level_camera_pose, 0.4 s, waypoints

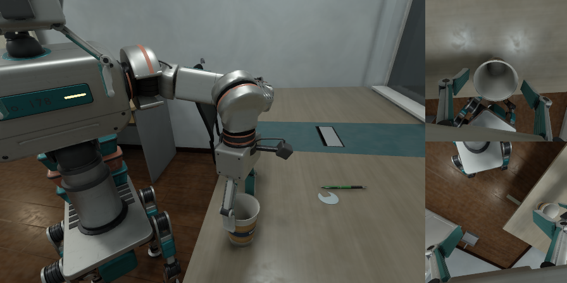R -264 93 348, 0 100 0, 85 0 52, 144. L 36 375 373, 0 100 1, -50 1 -87, 113. Camera 485, -4 46 88, 100 8 0
R434523337500600500585500552144 L509594343500600501450501413113

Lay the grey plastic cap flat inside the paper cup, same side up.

L520583348500600501459501409113
